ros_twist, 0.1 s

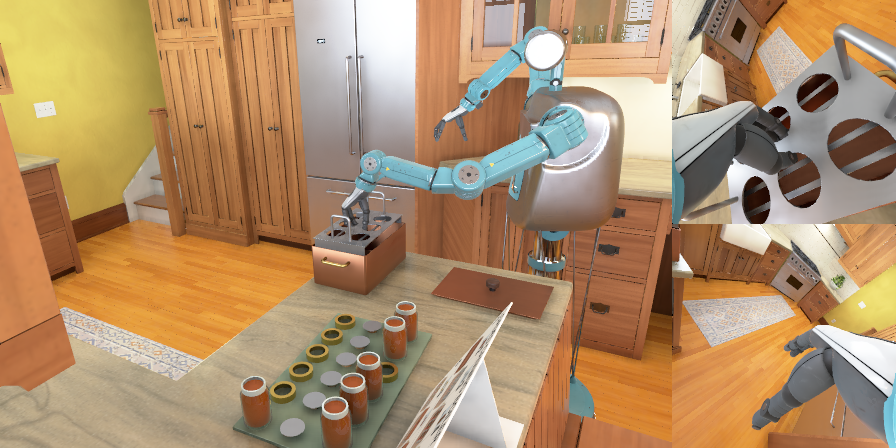R 349 -399 293, 0 0 -100, 100 0 0, 96, tips 15 -12 123, 21 106 124, 4 106 125. L 617 295 152, -26 10 -96, -96 12 27, 4, tips 15 -36 124, 24 -57 125, 6 -54 124. Base. Camera 338 1749 735, 22 -91 -36, -97 -22 -5

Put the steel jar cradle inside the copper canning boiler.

right_twist: {linear: {x: 0.000, y: 0.000, z: 0.000}, angular: {x: 0.00, y: 0.00, z: 0.00}}
right_gripper: {position: 0.096}
right_thumb: {thumb_x: 0.000, thumb_y: 0.000, thumb_z: 0.000}
right_index: {index_x: 0.000, index_y: 0.000, index_z: 0.000}
right_middle: {middle_x: 0.000, middle_y: 0.000, middle_z: 0.000}
left_twist: {linear: {x: 0.009, y: 0.005, z: -0.092}, angular: {x: 0.00, y: 0.00, z: 0.00}}
left_gripper: {position: 0.000}
left_thumb: {thumb_x: 0.000, thumb_y: 0.000, thumb_z: 0.000}
left_index: {index_x: 0.000, index_y: 0.000, index_z: 0.000}
left_middle: {middle_x: 0.000, middle_y: 0.000, middle_z: 0.000}
cmd_vel: {linear: {x: 0.000, y: 0.000}, angular: {z: 0.00}}
